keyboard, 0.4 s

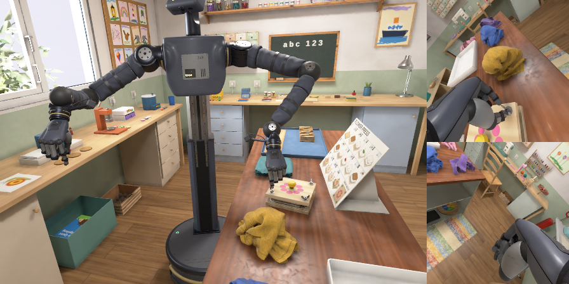R -502 334 805, -1 100 0, 6 0 -100, 0, tips 21 44 80, 17 48 125, 6 43 74, -10 40 66, -22 39 60. L 212 533 960, 5 100 0, 9 0 100, 4, tips 15 -33 124, 16 -61 125, 6 -44 74, -10 -40 66, -22 -40 59. Base. Camera 629, -2 34 94, 100 5 0

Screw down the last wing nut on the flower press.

L> d1 f1 w1 k3 q49 j8 little 1 1 1
